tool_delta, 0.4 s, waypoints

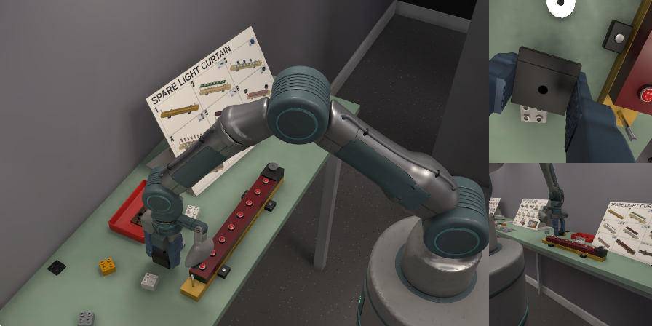R -171 1226 886, 1 100 1, 88 0 -48, 47. Base. Camera 1276, 0 71 70, 100 0 0

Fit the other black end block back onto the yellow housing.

R475590454500500500490 B500500500
